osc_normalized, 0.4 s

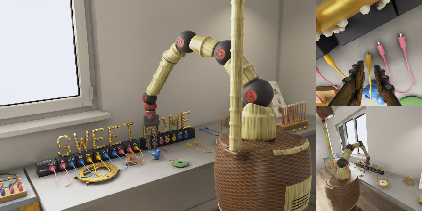R 617 181 49, -17 8 -98, -43 -90 0, 22. Base. Camera -817 1037 671, 82 -52 -22, -54 -84 -3

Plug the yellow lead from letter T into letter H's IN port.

[0.003, 0.004, -0.115, 0.000, 0.000, 0.000, 0.66, 0.000, 0.000, 0.000]
